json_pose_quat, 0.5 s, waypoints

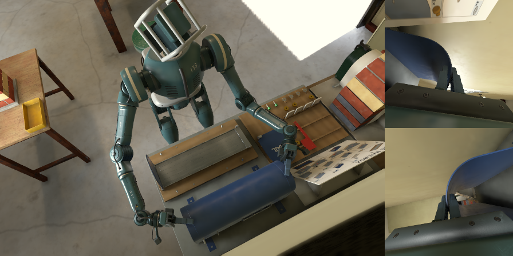R 671 -230 966, 49 87 0, 0 0 -100, 6. L 672 240 965, 77 -64 0, -1 0 100, 9. Base. Camera 833 -194 2023, -47 13 -87, 42 90 -9
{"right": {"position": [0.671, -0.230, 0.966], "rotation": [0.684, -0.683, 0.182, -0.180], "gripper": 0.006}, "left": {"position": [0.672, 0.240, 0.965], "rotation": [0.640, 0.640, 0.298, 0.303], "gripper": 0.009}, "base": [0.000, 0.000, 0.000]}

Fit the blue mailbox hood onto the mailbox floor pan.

{"right": {"position": [0.671, -0.229, 0.966], "gripper": 0.000}, "left": {"position": [0.671, 0.241, 0.968], "rotation": [0.639, 0.640, 0.300, 0.302], "gripper": 0.000}}
